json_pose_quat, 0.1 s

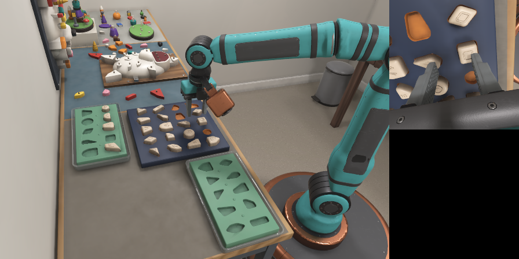R 528 -282 73, 0 0 -100, -100 -2 0, 47. Base. Camera 824 493 673, -27 -72 -64, -95 31 6
{"arm": {"position": [0.528, -0.282, 0.073], "rotation": [0.001, -0.713, 0.702, 0.001], "gripper": 0.047}, "base": [0.000, 0.000, 0.000]}

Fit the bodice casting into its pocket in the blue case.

{"arm": {"position": [0.598, -0.290, 0.080], "rotation": [0.000, -0.713, 0.701, 0.001]}}
